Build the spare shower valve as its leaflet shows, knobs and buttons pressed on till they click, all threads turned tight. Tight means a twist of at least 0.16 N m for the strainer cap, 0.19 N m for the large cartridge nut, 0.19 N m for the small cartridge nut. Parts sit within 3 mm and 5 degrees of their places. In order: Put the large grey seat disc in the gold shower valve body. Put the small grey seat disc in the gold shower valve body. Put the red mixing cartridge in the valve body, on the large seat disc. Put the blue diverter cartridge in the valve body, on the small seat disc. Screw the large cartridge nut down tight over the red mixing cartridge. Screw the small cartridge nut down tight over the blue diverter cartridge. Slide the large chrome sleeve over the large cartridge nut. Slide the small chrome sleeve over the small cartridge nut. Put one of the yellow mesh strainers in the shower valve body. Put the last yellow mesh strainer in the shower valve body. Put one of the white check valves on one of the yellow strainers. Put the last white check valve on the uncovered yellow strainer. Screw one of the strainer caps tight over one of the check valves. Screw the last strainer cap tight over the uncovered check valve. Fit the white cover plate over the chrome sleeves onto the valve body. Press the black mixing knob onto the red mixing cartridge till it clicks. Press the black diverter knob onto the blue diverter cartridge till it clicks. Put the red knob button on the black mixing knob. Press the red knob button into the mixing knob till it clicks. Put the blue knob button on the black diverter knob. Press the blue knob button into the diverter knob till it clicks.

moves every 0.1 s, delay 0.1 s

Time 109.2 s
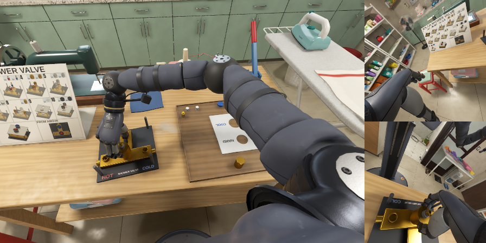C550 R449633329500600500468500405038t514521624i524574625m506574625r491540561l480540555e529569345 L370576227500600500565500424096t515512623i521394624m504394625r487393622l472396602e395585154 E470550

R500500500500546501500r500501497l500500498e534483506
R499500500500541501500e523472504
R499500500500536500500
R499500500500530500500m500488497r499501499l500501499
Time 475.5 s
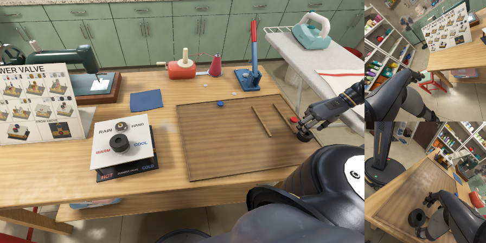C550 R627636352500600500401500487059t515510624i524584625m506584625r490540566l479539559e625559293 L370575227500600500565500424096t515512623i521394624m504394625r487393622l472396602e394584154 E470550

R500506500
R499512501
R499514501
R500514501
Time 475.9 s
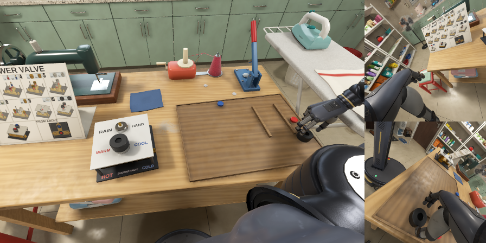C550 R627639353500600500401500487059t515510624i524584625m506584625r490540566l479539559e624559294 L370575227500600500565500424096t515512623i521394624m504394625r487393622l472396602e395584154 E470550

R501511500
R500508500
hold
hold
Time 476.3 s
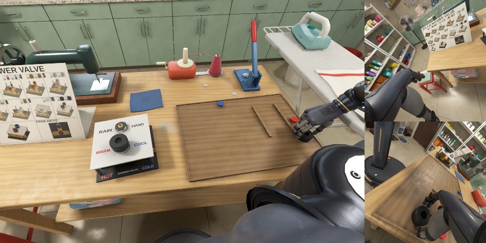C550 R627644353500600500401500487059t515510624i524584625m506584625r490540566l479539559e623560297 L370575227500600500565500424096t515512623i521394624m504394625r487393622l472396602e394584154 E470550

hold
R500501499t500505500i500495500m500495500
hold
R500501500t500505500i500495500m500495500
Rt500504500i500495500m500495500
